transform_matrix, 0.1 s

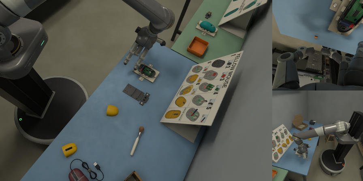R 588 281 82, -34 10 -93, -8 -99 -8, 17, tips 0 -21 158, 30 125 157, 0 20 160, -30 123 159. Camera 660 -359 861, -2 44 -90, 97 22 9
matrix: 0.936 -0.075 -0.344 0.588 -0.041 -0.994 0.104 0.281 -0.350 -0.083 -0.933 0.082; gripper: 0.017; thumb: 0.000 -0.021 0.158; index: 0.030 0.125 0.157; middle: 0.000 0.020 0.160; ring: -0.030 0.123 0.159

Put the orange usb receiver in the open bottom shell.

matrix: 0.860 -0.340 -0.379 0.582 -0.321 -0.940 0.116 0.288 -0.396 0.022 -0.918 0.062; thumb: 0.000 -0.022 0.158; ring: -0.030 0.125 0.156
